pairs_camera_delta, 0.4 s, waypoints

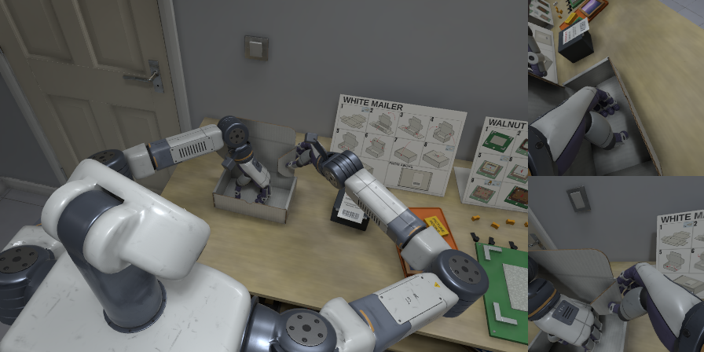R 76 -46 1087, -68 27 68, 34 -70 62, 21, tips 11 30 124, 21 65 126, 4 66 125, -13 67 121, -27 68 109. L -46 67 1137, -31 72 63, -94 -33 -8, 43, tips 15 -18 124, 21 -77 125, 4 -75 125, -13 -77 121, -27 -79 109. Base. Camera 894, 2 -69 -72

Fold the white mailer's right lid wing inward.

R: position x=-17 y=-6 z=+8 rotation rx=-0.2 ry=-0.1 rz=+0.1 grip=-4 thumb thumb_x=+4 thumb_y=-2 thumb_z=+1 index index_x=+0 index_y=-3 index_z=-1 middle middle_x=+0 middle_y=-8 middle_z=+0 ring ring_x=+0 ring_y=-7 ring_z=+0 little little_x=+0 little_y=-8 little_z=+0 | L: position x=-1 y=+9 z=+9 rotation rx=-0.9 ry=-0.8 rz=+0.9 grip=+12 thumb thumb_x=+0 thumb_y=+0 thumb_z=+0 index index_x=+0 index_y=+0 index_z=+0 middle middle_x=-1 middle_y=-25 middle_z=+3 ring ring_x=-1 ring_y=-7 ring_z=+1 little little_x=+0 little_y=+0 little_z=+0 | base forward=+0 left=+0 turn_left=+0.0
